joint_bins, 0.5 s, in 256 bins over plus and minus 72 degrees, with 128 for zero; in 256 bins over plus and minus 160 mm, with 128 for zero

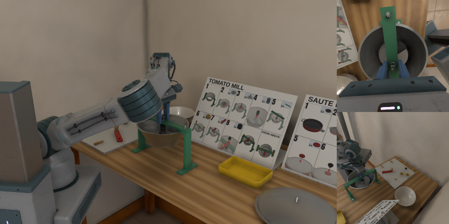R joints -68 -65 -77 113 -62 92 -51, 316 -340 173, 0 -1 -100, -81 58 0, 30. Torso joints 430. Camera -849 -505 656, 93 11 -36, 12 -99 0

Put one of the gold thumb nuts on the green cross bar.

128 128 128 128 128 128 128 99 128
